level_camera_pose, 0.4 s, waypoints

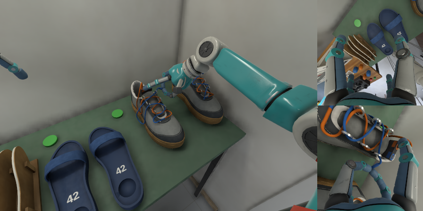R 15 347 437, -62 76 21, -28 -47 84, 0, tips 0 -5 112, 79 0 120, 0 6 112, -80 0 120. L -309 151 193, 0 100 0, 81 0 59, 126, tips 0 73 123, 73 0 123, 0 -73 123, -73 0 123. Base. Head -36 44. Camera 463, 0 70 71, 100 0 0
R504587359438576521472453584000t500500500i500500500m500500500r500500500 L423538298500600500581500559126t500500500i500500500m500500500r500500500 B500500500 E500500

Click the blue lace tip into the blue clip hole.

R499576355453588508445463575000t500504497m500494495
